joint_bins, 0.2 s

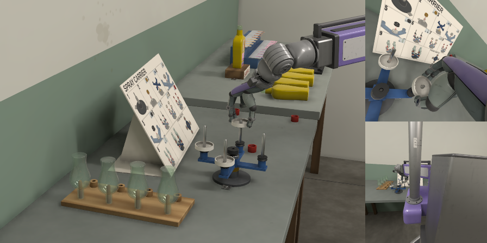R joints -44 85 31 -37 -76 80, 521 313 153, 0 0 -100, 87 -50 0, 46, tips 15 13 122, 24 75 123, 6 75 123, -8 28 64, -17 31 57. Torso joints 701. Base. Camera 207 1932 720, 27 -90 -33, -96 -30 2

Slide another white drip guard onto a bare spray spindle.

128 121 130 127 134 132 87 128 128 128 128 128 128 128 128 128 128 128 128 128 128 128 128 128 128 128
